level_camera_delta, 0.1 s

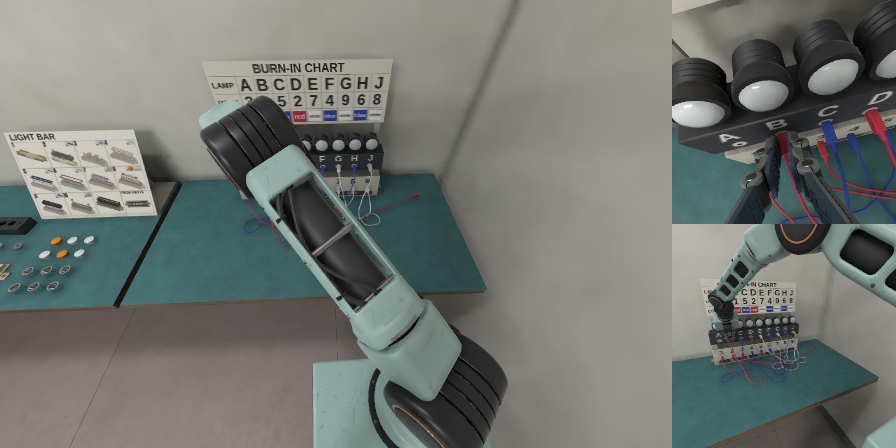R -270 539 699, -2 80 60, 100 -1 4, 11. Camera 708, 0 77 64, 100 0 0

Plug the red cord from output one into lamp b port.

R499499510502500501495
